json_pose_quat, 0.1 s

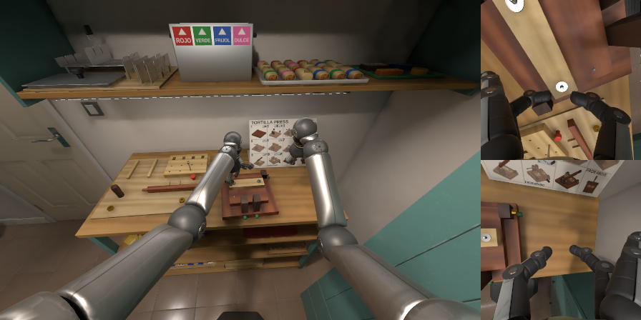R 698 -270 230, 33 -21 -92, 17 -94 28, 27, tips 0 -23 145, 23 101 130, 0 22 147, -23 101 131. L 684 30 115, -3 0 -100, -91 41 2, 27, tips 0 23 129, 23 -98 134, 0 -21 130, -23 -103 129. Base. Head 0 41. Camera 141 -1 725, 75 0 -66, 0 -100 0
{"right": {"position": [0.698, -0.270, 0.230], "rotation": [0.127, 0.974, 0.107, 0.157], "gripper": 0.027, "thumb": [0.000, -0.023, 0.145], "index": [0.023, 0.101, 0.130], "middle": [0.000, 0.022, 0.147], "ring": [-0.023, 0.101, 0.131]}, "left": {"position": [0.684, 0.030, 0.115], "rotation": [0.010, 0.544, -0.839, -0.008], "gripper": 0.027, "thumb": [0.000, 0.023, 0.129], "index": [0.023, -0.098, 0.134], "middle": [0.000, -0.021, 0.130], "ring": [-0.023, -0.103, 0.129]}, "base": [0.000, 0.000, 0.000], "head": [-0.001, 0.717]}

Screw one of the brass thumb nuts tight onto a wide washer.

{"right": {"thumb": [0.000, -0.024, 0.145], "index": [0.023, 0.103, 0.129], "ring": [-0.023, 0.103, 0.128]}, "left": {"position": [0.684, 0.030, 0.119], "rotation": [0.011, 0.544, -0.839, -0.009], "gripper": 0.026, "index": [0.023, -0.102, 0.129]}}
